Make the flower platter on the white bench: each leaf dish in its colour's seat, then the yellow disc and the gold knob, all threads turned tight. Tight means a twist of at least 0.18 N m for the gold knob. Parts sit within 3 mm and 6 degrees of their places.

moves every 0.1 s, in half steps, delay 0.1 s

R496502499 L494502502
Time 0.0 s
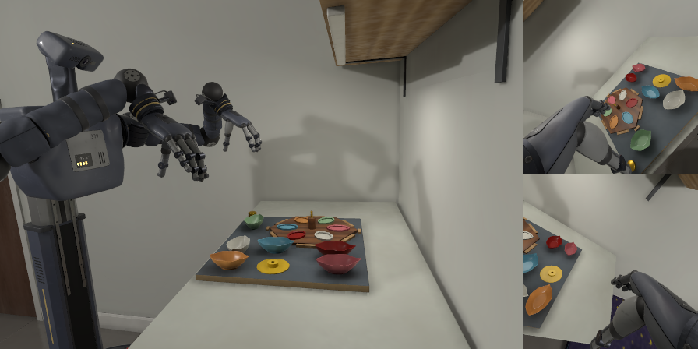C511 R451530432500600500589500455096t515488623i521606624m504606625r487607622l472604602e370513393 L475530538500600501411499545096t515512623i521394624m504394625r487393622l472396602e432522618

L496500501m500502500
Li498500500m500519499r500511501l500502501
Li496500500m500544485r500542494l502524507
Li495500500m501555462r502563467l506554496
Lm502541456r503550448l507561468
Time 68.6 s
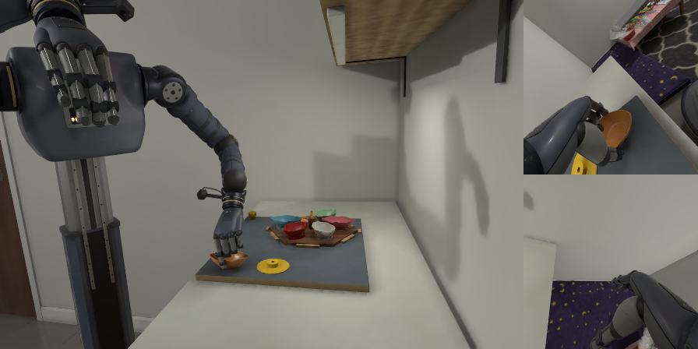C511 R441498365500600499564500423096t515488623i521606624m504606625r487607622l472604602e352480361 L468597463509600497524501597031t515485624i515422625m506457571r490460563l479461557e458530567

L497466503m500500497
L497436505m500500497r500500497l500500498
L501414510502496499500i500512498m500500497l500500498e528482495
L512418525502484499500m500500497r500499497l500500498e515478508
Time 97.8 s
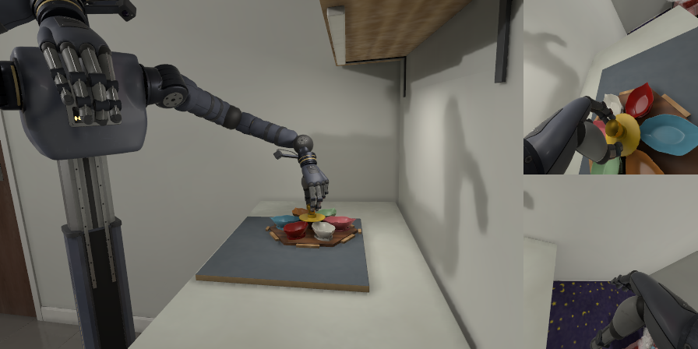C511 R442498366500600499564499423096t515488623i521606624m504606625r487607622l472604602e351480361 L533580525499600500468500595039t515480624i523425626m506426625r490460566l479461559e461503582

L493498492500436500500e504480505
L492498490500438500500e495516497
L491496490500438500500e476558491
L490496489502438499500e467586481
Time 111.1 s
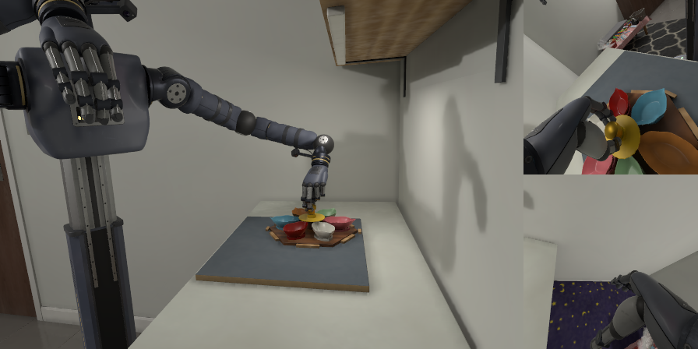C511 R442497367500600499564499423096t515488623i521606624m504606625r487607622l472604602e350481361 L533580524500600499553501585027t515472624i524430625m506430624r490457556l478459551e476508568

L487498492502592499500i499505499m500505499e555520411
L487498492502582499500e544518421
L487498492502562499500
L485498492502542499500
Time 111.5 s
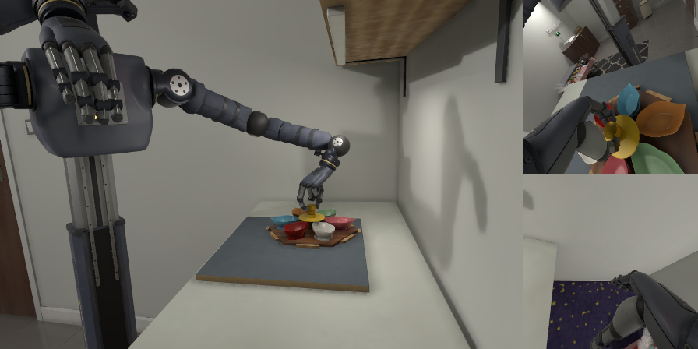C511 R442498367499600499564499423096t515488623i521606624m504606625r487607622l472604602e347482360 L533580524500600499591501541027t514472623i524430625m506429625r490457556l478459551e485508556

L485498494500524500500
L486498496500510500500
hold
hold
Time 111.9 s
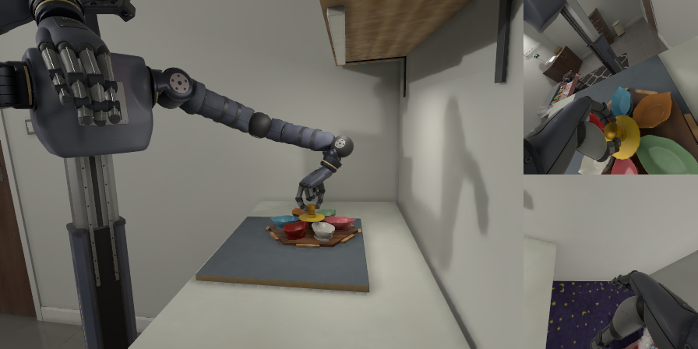C511 R441498366500600499564500423096t515488623i521606624m504606625r487607622l472604602e346482360 L533580524500600500599500515027t515473624i523431625m506430625r490457556l478459551e487509553

Lt500491498i500502499m500502499
L488496495t500497500i500501500m500501500
Lt500501500i500499500m500499500
L488494495500500500500t500502500i500498500m500498500
L489494497499490498500t500502500i500497500m500497500
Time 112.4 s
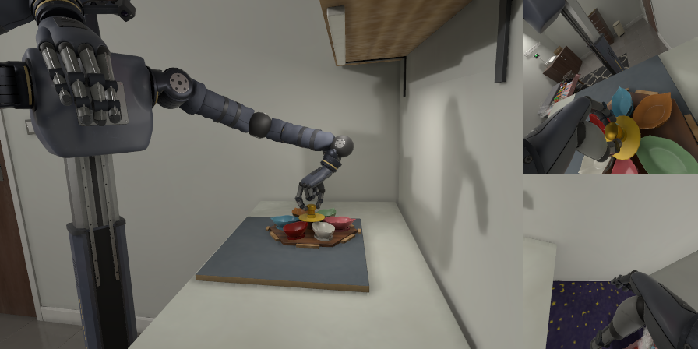C511 R441498366500600499564499423096t515488623i521606624m504606625r487607622l472604602e346482360 L533580523499600500599501516030t515475624i524430625m506430625r490457556l478459551e487509553

L491496497499478498500i500498500m500498500
L492498501499458498500
L492498502499436498500
L492498507502420499500t500498499
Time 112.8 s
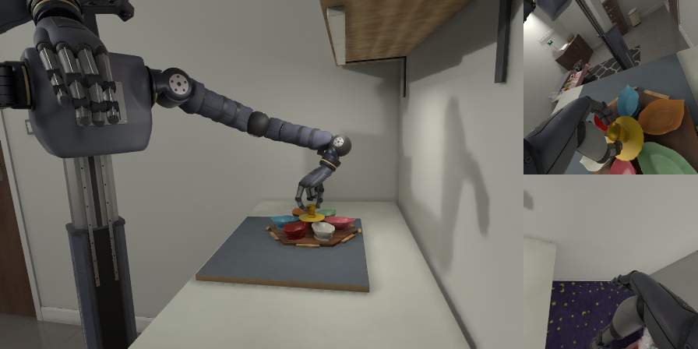C511 R441498365500600499564500423096t515488623i521606624m504606625r487607622l472604602e347482360 L533580522499600500593501537035t515478624i524428625m506427625r490457556l478459551e486509555

L491498511502414499500e478488537
L490498514499414498500t501496499e472486543
L489498512499416498500t502495499e463502541
L489500510498416501500e454512540
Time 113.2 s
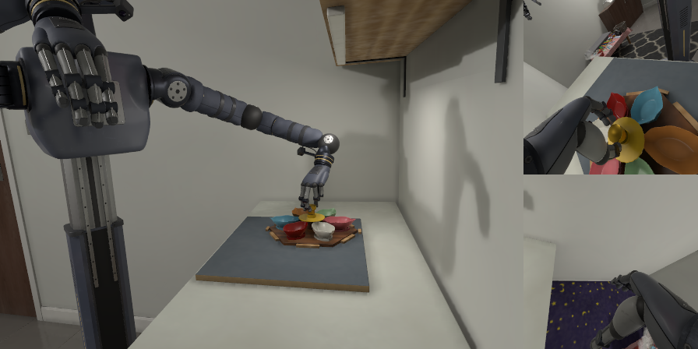C511 R441498364500600499564500423096t515488623i521606624m504606625r487607622l472604602e348482360 L533579522500600501555500583037t512480624i524428625m506427625r490457556l478459551e480503567

L490500508498410501500t504494499
L490500508500404500500
L491500505499406498500t504494499e448502536
L492498502499410498500t503495499
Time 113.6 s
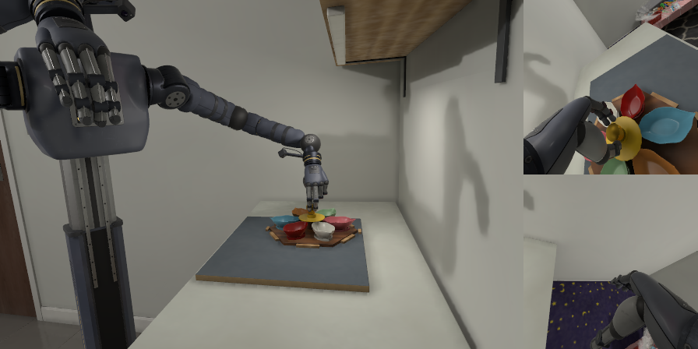C511 R442498366500600499564500423096t515488623i521606624m504606625r487607622l472604602e349481361 L533580523499600500492499600034t515477623i524428625m506427625r490457556l478459551e466504579

L493498498500416500500
L494500494500424500500t501498500e486496509
L493498492500432500500e483528499
L491498490500434500500t500499501i500501500e468566492
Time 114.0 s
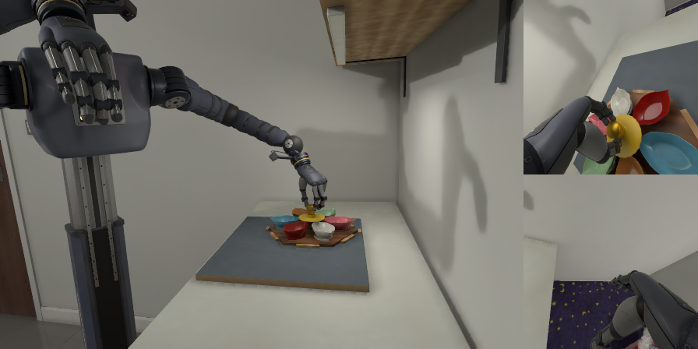C511 R442497367499600499564499423096t515488623i521606624m504606625r487607622l472604602e349482361 L533580524499600500438500579031t516474623i524428625m506427625r490457556l478459551e457499585

L491498490502428499500t500500501e454604475
L490498489502422499500e457614459
L491498486502418499500t500501500e475600449
L491500486503408501500
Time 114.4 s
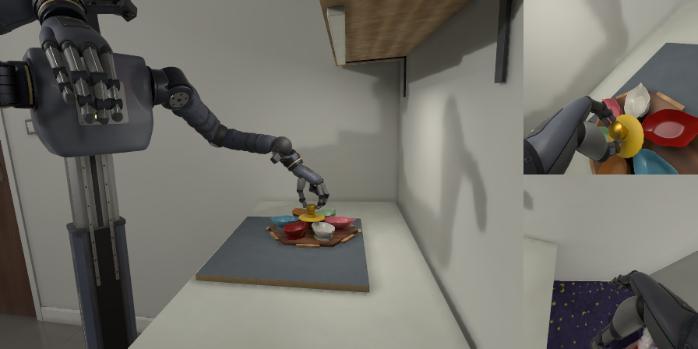C511 R442497367500600499564499423096t515488623i521606624m504606625r487607622l472604602e347482360 L533579524500600499407501536032t515475624i524429625m506427625r490457556l478459551e445519582

L495502491503398503500
L496504495503394503500
L496506501503392501500
L497506505503392501500t500501500e549552398
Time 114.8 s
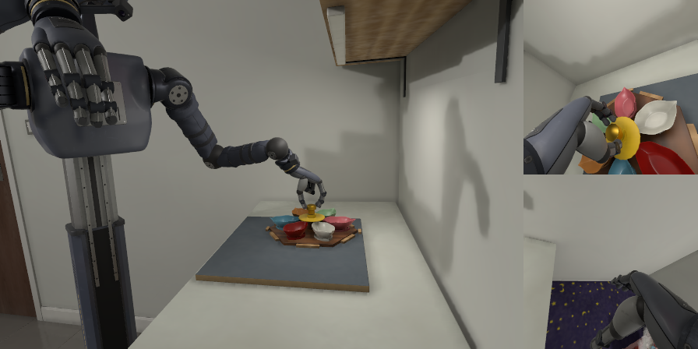C511 R441498365500600499564500423096t515488623i521606624m504606625r487607622l472604602e347482360 L533578522501600499407500463033t515476624i524429625m506427625r490457556l478459551e443538566

L496506508501394504500t499503500i500499500r500501502l500502502
L497506509501406504500
L498506513501424504500
L497508516501448502500r500500502l501500501
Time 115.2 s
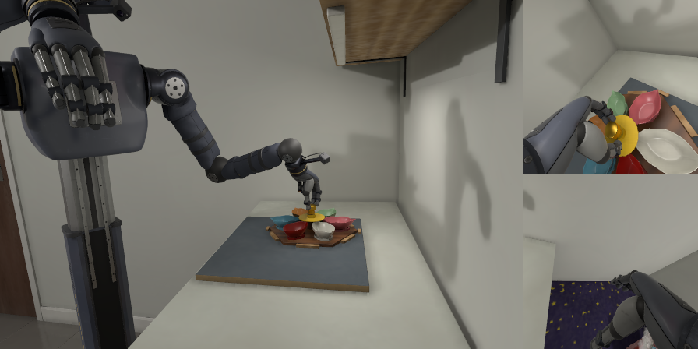C511 R441499363500600500564500423096t515488623i521606624m504606625r487607622l472604602e349481361 L533578521501600500454500411038t515478624i524427625m506423626r490458558l478460553e451548545

L495508518499468503500m500506499
Lm500508498l500499501
L495508516499496503500i499503500m500508498
hold
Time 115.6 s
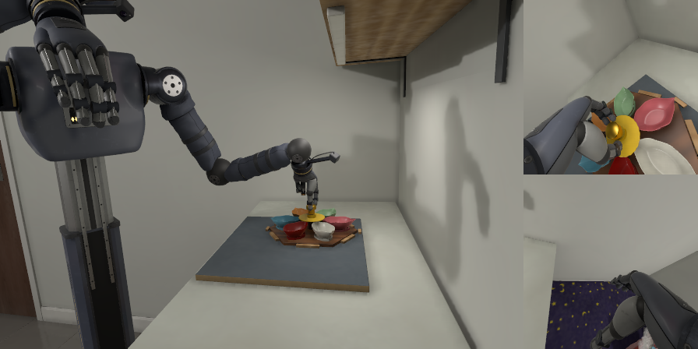C511 R442498365500600499564499423096t515488623i521606624m504606625r487607622l472604602e352480361 L533579522501600500473500404036t515479624i524427625m506427625r490458559l478460554e454549538

Li500500501m500500501r500501501l501500501
Lt500497501i500503501m500503502r500502507l501501506
Li500504500
L496502499t500496500i500506499m500505500l500501504
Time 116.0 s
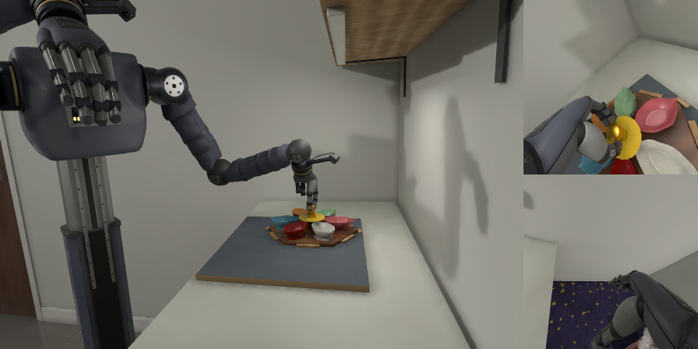C511 R442498366500600499564500423096t515488623i521606624m504606625r487607622l472604602e352480361 L533579523500600500473500404032t515477624i523430626m506431626r490460564l479460558e454549539

L496504501t500495500i500502500m500500499
L496506501t500495500i500501500
Lt500501500m500502499
L497506503499502503500t501496499i500505499m500507499r500500499l500500499
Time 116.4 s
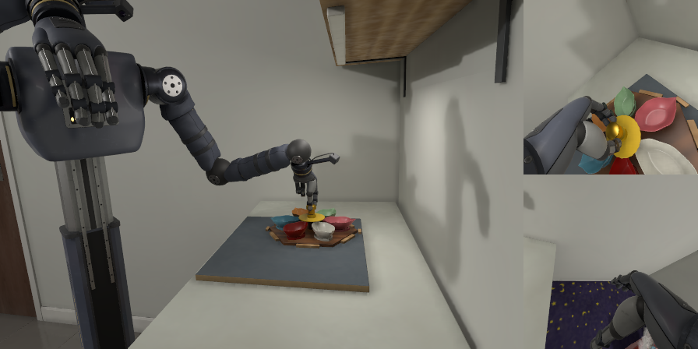C511 R441498365500600499564500423096t515488623i521606624m504606625r487607622l472604602e352480361 L533579522501600500473500404029t515474625i524429626m506429626r490460566l479461560e454549539

L497506503501510502500t501491497i499508498m500509498r500500497l501500497e518492496
L496504501500524500500t501486497i499509498m500509498
L496504499500548500500t501485496i499507498m500507498r500500497l501499497
L496504501498568501500r500500497l501500497
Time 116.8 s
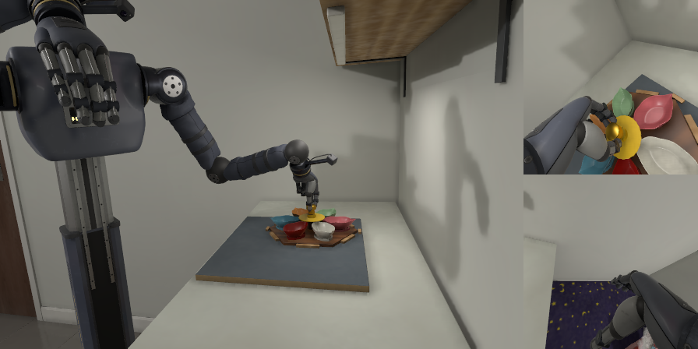C511 R441498365500600499564500423096t515488623i521606624m504606625r487607622l472604602e352480361 L533580523500600500465500406027t515474624i524432625m506432625r490460564l479461558e453548542

L496504501497588499500r500500497l500500498e480472574
L496504501497602499500t501487497r500500497l500500498
L496504501498610501500
L496504501498610501500r500499497l500499498e496430585
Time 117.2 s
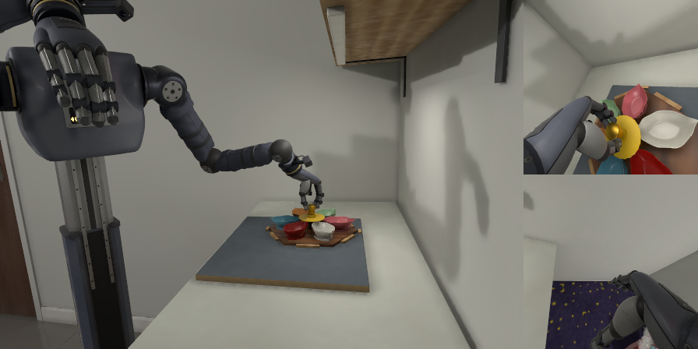C511 R441498365500600499564500423096t515488623i521606624m504606625r487607622l472604602e352480361 L533580523500600500413500451027t515474624i524432625m506432625r490460560l479461554e445542560

L496504501497610499500
L496504501497606499500
L496504499497596499500t500486496r499499498l500499498
L496504499498588501500
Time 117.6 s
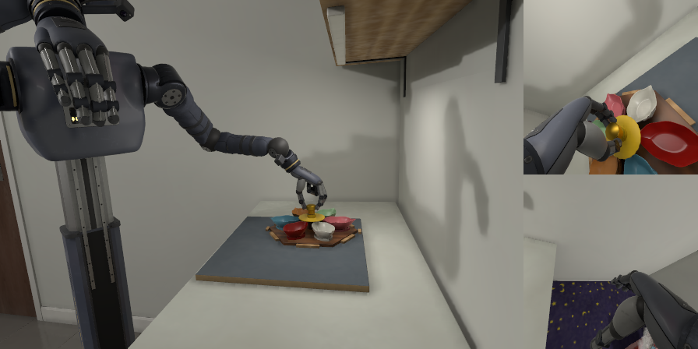C511 R441498366500600499564499423096t515488623i521606624m504606625r487607622l472604602e352480361 L533580523500600500404499528027t516474624i524432625m506432625r490459558l479460553e442524579

L496504499500580500500
L497504499500574500500r500498499l500499499
L497504499500570500500e561482480
L497504499500572500500e547528464
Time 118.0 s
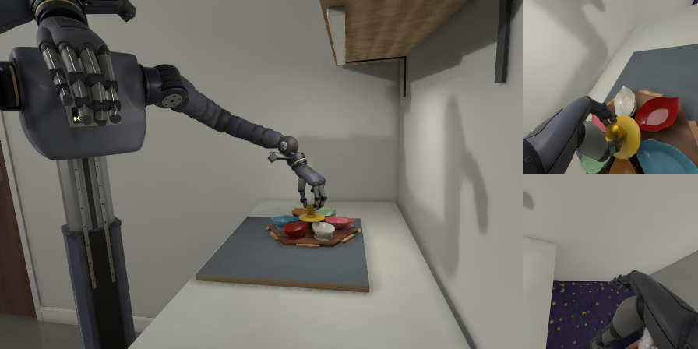C511 R441498366500600499564499423096t515488623i521606624m504606625r487607622l472604602e352480361 L533580523500600500435500576026t516474624i524432625m506433625r490458556l478458551e451506586

L497502497500582500500t498486497e548554449
L494504496498592501500
L492504494498602501500
L491504497501608502500
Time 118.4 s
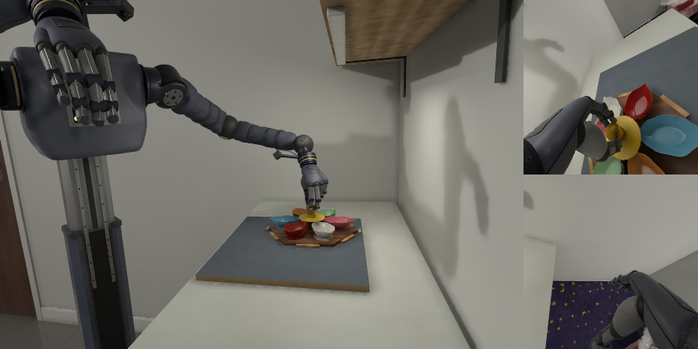C511 R441498365500600499564500423096t515488623i521606624m504606625r487607622l472604602e351481361 L533580523500600500490500599027t516475624i524433625m506433625r490457556l478458550e458513579

L491502499501608502500t498485496i499505499m500504499
L490502501501604502500
L490500501502602499500
L489500499502604499500
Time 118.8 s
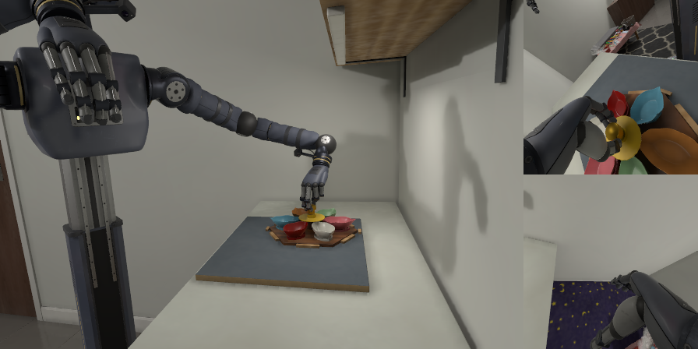C511 R441498366500600499564499423096t515488623i521606624m504606625r487607622l472604602e350481361 L533580523500600499554501584026t516474624i524433625m506433625r490457556l478458550e475510568

L491500497502598499500
L491500497503586501500e544516416
L491500497503566501500e533510433
L491500497502544499500
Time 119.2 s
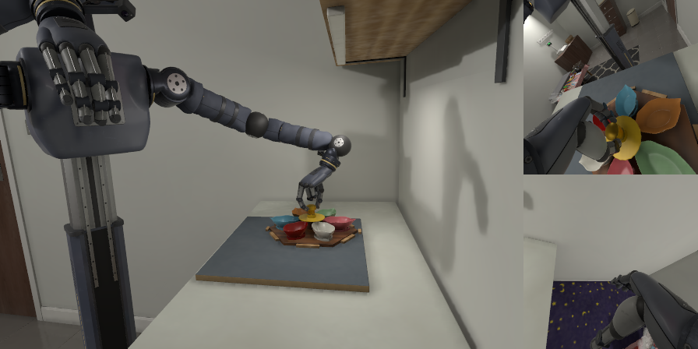C511 R441498366500600499564499423096t515488623i521606624m504606625r487607622l472604602e349482361 L533580523500600499595501530026t515474624i524432625m506433625r490457556l478458550e485510555

L489500499502524499500
L489500499
L489500499502502499500
hold
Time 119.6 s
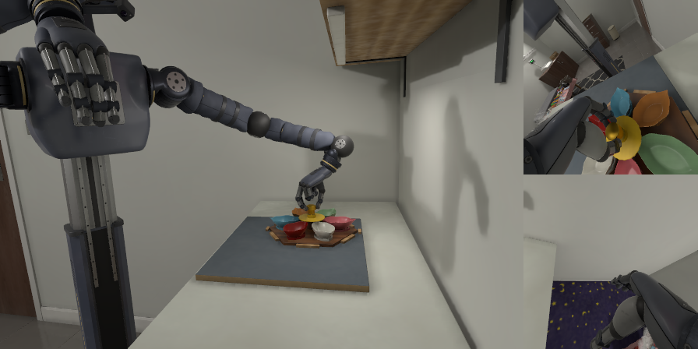C511 R441498365500600499564500423096t515488623i521606624m504606625r487607622l472604602e348482361 L533580523499600499600501509027t515474624i524432625m506433625r490457556l478458550e487510552

Lt498487497
Lt499494499i500503500m500502500
Lt500501500i500499500m500499500
L491498499t500501500i500498500m500498500
Lt500502500i500497500m500497500
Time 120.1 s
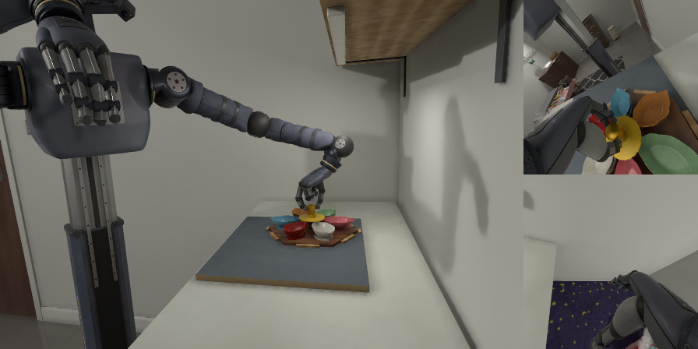C511 R441498366500600499564499423096t515488623i521606624m504606625r487607622l472604602e349482361 L533580523499600499600501509028t515475624i524432625m506432625r490457556l478458550e487510552

L492496501502494499500t500503500i500496500m500496500
L490496503502484499500t500503500
L491496505501464497500m500497500r500501501l500501501
L491496505499442498500i500499500r500501502l501503503
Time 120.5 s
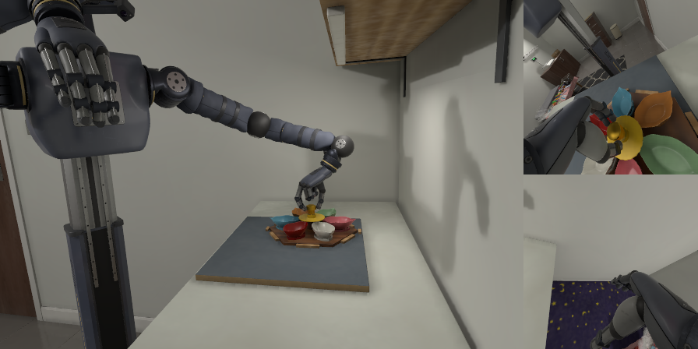C511 R441498365500600499564500423096t515488623i521606624m504606625r487607622l472604602e349482361 L533580522499600500599501512034t515478624i524428625m506429625r490457556l478458550e487510553

L492498507499424498500t500501500r500502506l500501504
L491500511500410500500r500501504l500501503
L492500513500406500500l500500502
L492502513498408501500r500500502l501500502
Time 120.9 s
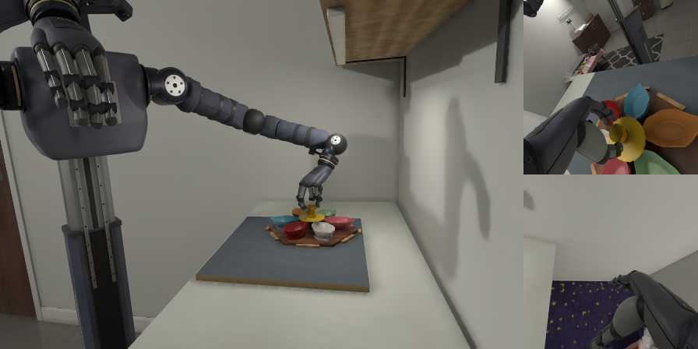C511 R441498364500600500564500423096t515488623i521606624m504606625r487607622l472604602e350481361 L533579521500600501584500554039t515481624i524427625m506427625r490459560l478460554e482507561

L491502511497410499500
L490504509497406499500t501498500r500500502l500500502
L492502509498400501500r500500502
L496502506498402501500
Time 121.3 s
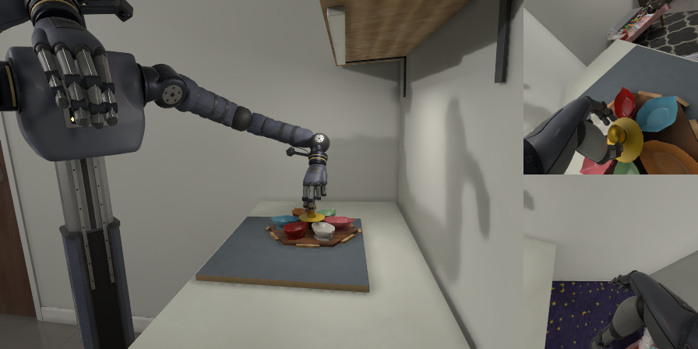C511 R441498364500600499564500423096t515488623i521606624m504606625r487607622l472604602e352480361 L533579522500600501523499597039t515481624i524427625m506427625r490459562l478460556e470506575

L496500501499406498500r500500502l501500501
L495500497499412498500l501501502
L493498492500420500500m501500500e485492511
L492498490500424500500r500501501e480530496
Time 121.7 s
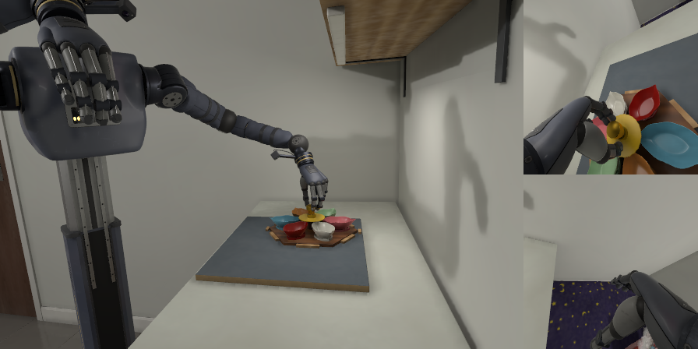C511 R442498366500600499564499423096t515488623i521606624m504606625r487607622l472604602e352480361 L533580524500600500455500589038t515480624i524427625m506427625r490459565l479460558e455507584

L492498490500424500500e468572479
L492498490500422500500e470588466
L494496489502418499500e481586454
L494496489504408499500e490590438
